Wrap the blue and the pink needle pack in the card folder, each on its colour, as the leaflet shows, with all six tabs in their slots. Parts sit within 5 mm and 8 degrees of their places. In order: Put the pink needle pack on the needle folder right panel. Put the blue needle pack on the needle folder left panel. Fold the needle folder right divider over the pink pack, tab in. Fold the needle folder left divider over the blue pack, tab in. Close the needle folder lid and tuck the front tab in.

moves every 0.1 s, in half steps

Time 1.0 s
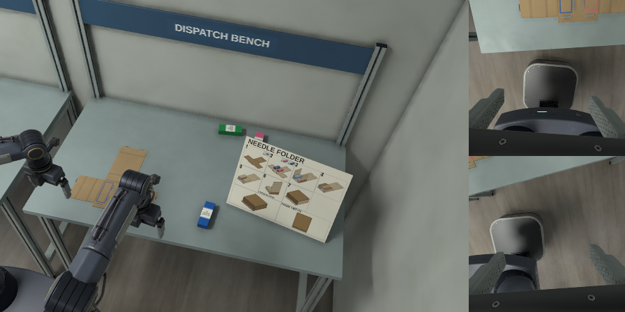C551 R458789408500600500594500467110e434733334 L377800448500600500594500467110e310732409

R498498499 L498498499
R498494499 L498494499
R498480499e500482500 L498480499e500482500
R497462498e498464499 L500462497e498464499
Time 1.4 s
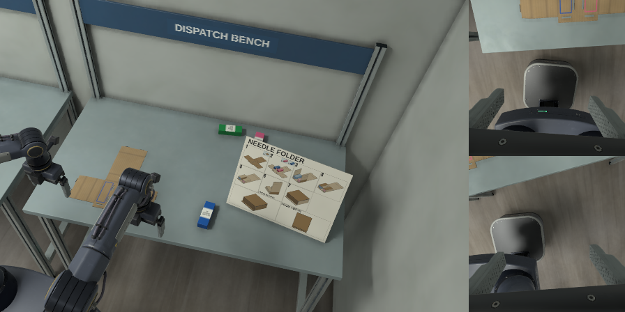C551 R458787409500600500594500467110e434732334 L377799448500600500594500467110e310731409

R498450496e500454500 L498450496e498454499
R498448496e500456500 L498448496e498456499
R498452499e500458500 L498452499e500458500
R498456499e500458500 L498456499e500458500
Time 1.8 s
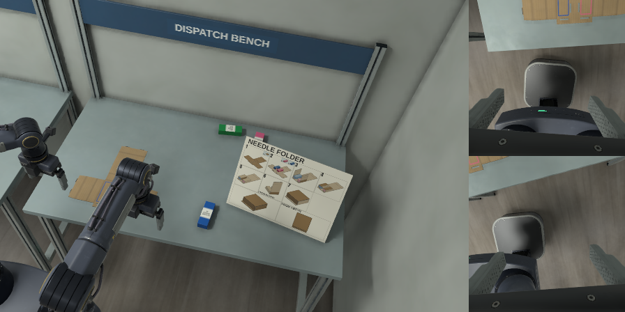C551 R458775408500600500594500467110e434723334 L377787448500600500594500467110e310721408

R498462499e500458500 L498464499e500458500
R497476498e498464499 L497476498e502464501
hold
hold
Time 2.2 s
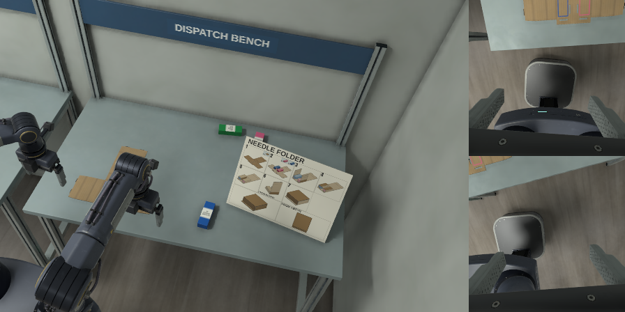C551 R458771408500600500594500467110e434715334 L377783448500600500594500467110e310714409

hold
hold
L500498497
R500498497 B501499500
B504495498
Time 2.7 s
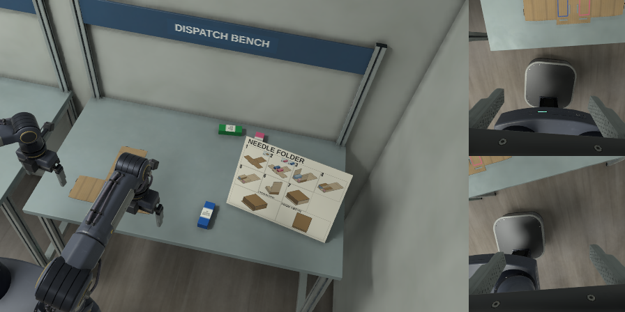C551 R458771408500600500594500467110e434716334 L377783448500600500594500467110e310715409

B510489495
B516482492
B521476490
B525470487
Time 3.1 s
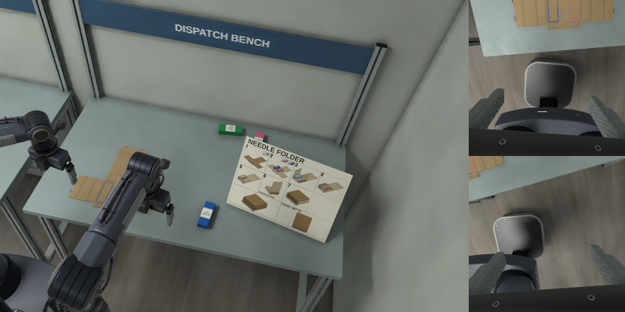C551 R467771410500600500594500465110e442716336 L388783451500600500594500465110e320715413

B529466485
B534460483
B538455481
B540453479
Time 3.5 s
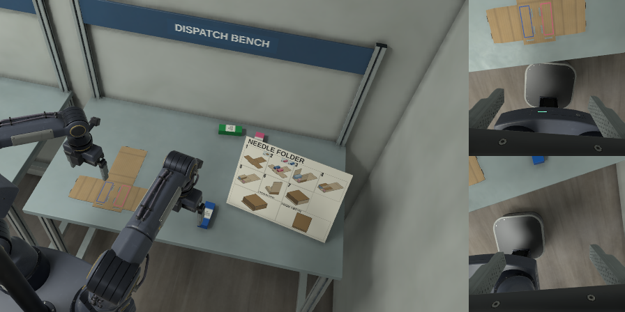C551 R490771412500600500592500460110e461716339 L413783457500600500592500460110e343715423

B543450478
B545447477
B547444476
B546445477
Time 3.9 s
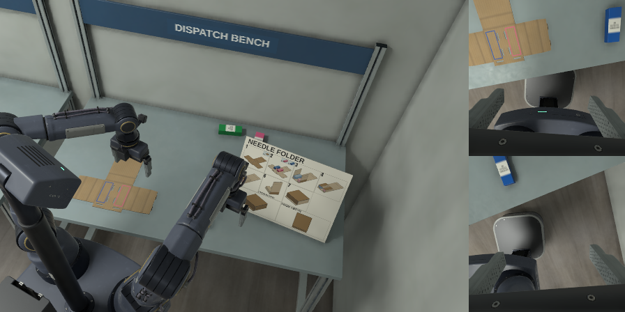C551 R522771413500600500589500454110e487716343 L447783463500600500589500454110e375715434

B547444476
B545446477
B544448477
B542450479
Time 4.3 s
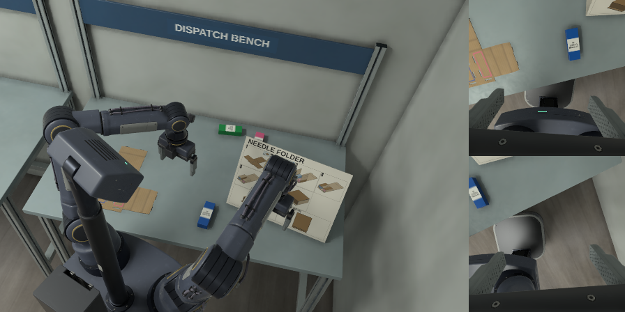C551 R554771412500600500585500448110e515716344 L483783467500600500585500448110e409715443

B540453480
B536457482
B533461483
B529467485
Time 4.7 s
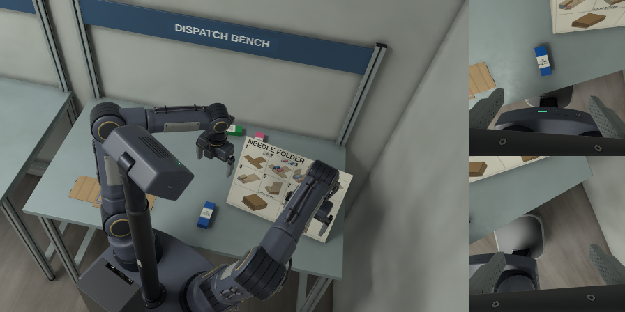C551 R580771409500600500582500443110e537716344 L513783468500600500582500443110e437715448

B525472487
B519478490
B514484493
B509490496
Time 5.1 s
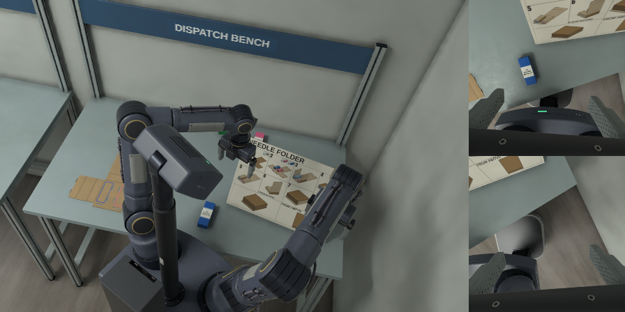C551 R593771407500600500581500441110e549716343 L528783468500600500581500441110e452715450

hold
hold
hold
hold
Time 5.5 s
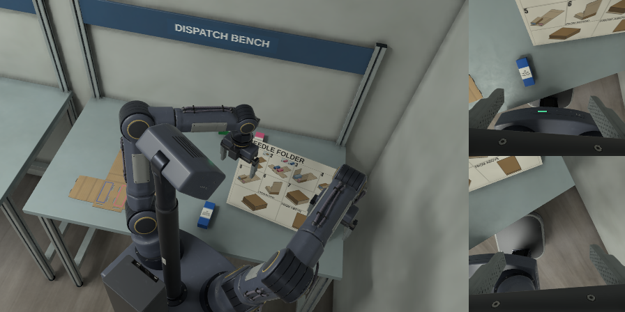C551 R595771407500600500580500441110e550716343 L529783468500600500580500441110e454715451

hold
L495504514501498498460
L486512532501498498460
L476522557501496496460
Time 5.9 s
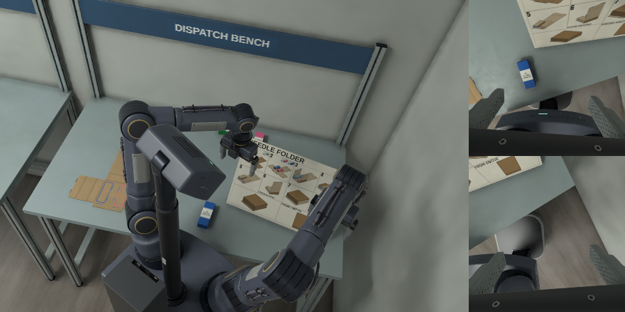C551 R595771407500600500580500440110e550716343 L529783470500600500581500441110e453715451

L469532579502492494500
L464538593503492492500
L465540598505492494471
L465538598505492494500
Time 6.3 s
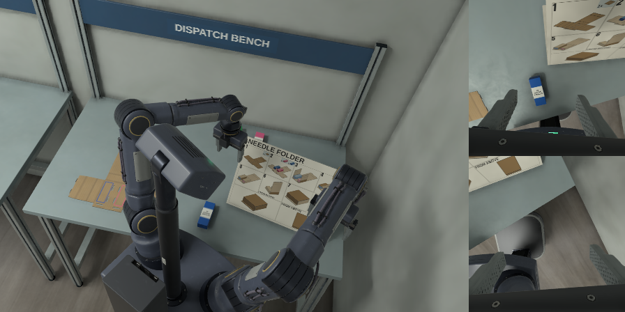C551 R595771407500600500580500440110e550716343 L522792491505600502584497446069e451716454

L465538598504492491500
L465538598504492491500
R497498498 L464540600505490494500
L468540598505490494500
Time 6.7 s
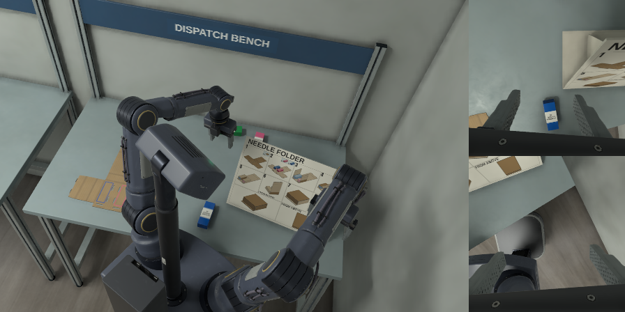C551 R595771407500600500580500440110e550716343 L515801512510599505587493451068e453718460

L477540595504492491500
L497546592504492491500
L523550584505492494500
L546554579505492494500
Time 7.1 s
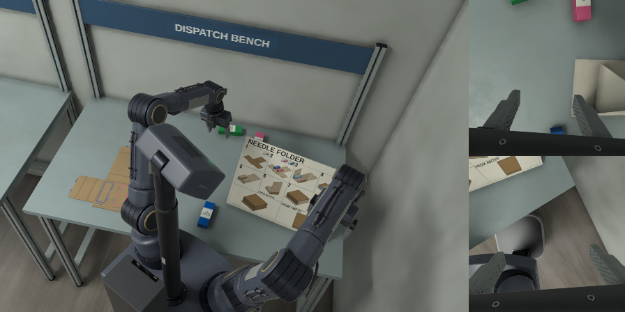C551 R595771407500600500580500440110e550716343 L515810532515598508589490456068e460724471

L559556575505492494500
L563556573503492492500
L564554572503492492500
L568556573504492491500
